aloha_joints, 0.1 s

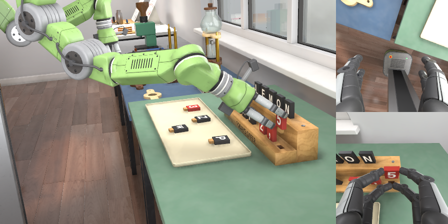R joints 51 0 42 54 55 -66 58, 558 -589 115, 78 -17 -60, -20 -98 2, 30, tips 18 -23 146, 18 23 147, -18 7 142, -18 -7 141. L joints -4 -58 81 90 128 140 -134, 346 168 147, 6 -5 -100, 10 -99 5, 126, tips 18 74 147, 18 -74 147, -18 -74 147, -18 74 147. Torso joints 757. Base. Camera -14 -1406 460, 33 89 -31, 93 -36 -8
[-0.064, -1.019, 1.417, 1.569, 2.242, 2.450, -2.338, 1.00, 0.018, 0.074, 0.147, 0.018, -0.074, 0.147, -0.018, -0.074, 0.147, -0.018, 0.074, 0.147, 0.892, 0.001, 0.733, 0.939, 0.960, -1.150, 1.007, 0.24, 0.018, -0.023, 0.146, 0.018, 0.023, 0.147, -0.018, 0.007, 0.142, -0.018, -0.007, 0.141, 0.757, 0.000, 0.000, 0.000]

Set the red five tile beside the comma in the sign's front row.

[-0.065, -1.020, 1.417, 1.570, 2.241, 2.450, -2.338, 1.00, 0.018, 0.074, 0.147, 0.018, -0.074, 0.147, -0.018, -0.074, 0.147, -0.018, 0.074, 0.147, 0.890, -0.005, 0.734, 0.943, 0.959, -1.146, 1.003, 0.13, 0.018, -0.014, 0.143, 0.018, 0.009, 0.142, -0.018, 0.011, 0.143, -0.018, -0.011, 0.142, 0.757, 0.000, 0.000, 0.000]
